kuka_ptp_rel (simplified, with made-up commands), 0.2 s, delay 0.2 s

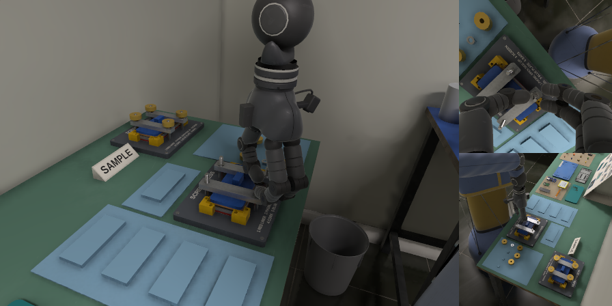R joints 115 8 -106 134 -64 9 40, 435 84 859, -1 0 -100, -100 9 1, 17, tips 0 -21 158, 15 18 160, -15 19 160. Torso joints 563. Camera 114 341 1157, 75 -44 -50, -49 -87 4

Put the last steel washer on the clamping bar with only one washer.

PTP_REL {A1 0.34, A2 0.06, A3 0.06, A4 0.01, A5 0.14, A6 0.32, A7 0.00}
GRIP(17.1)
